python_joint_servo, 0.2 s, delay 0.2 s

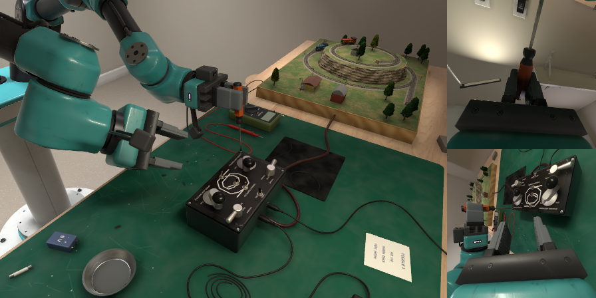R joints -1 63 37 37 47 156, 926 -160 149, 56 66 -50, 25 -71 -66, 44. L joints -19 70 48 34 -36 -46, 965 8 190, 100 2 6, -2 100 -6, 17. Camera 1196 -489 465, -37 71 -60, 87 49 4
right.servo_j([-0.019, 1.106, 0.640, 0.645, 0.824, 2.727])
right.gripper.move(0.044)
left.servo_j([-0.335, 1.220, 0.837, 0.589, -0.637, -0.810])
left.gripper.move(0.017)

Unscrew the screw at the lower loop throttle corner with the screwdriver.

right.servo_j([-0.019, 1.106, 0.642, 0.648, 0.823, 2.724])
left.servo_j([-0.372, 1.356, 0.508, 1.074, -0.857, -1.219])
left.gripper.move(0.000)
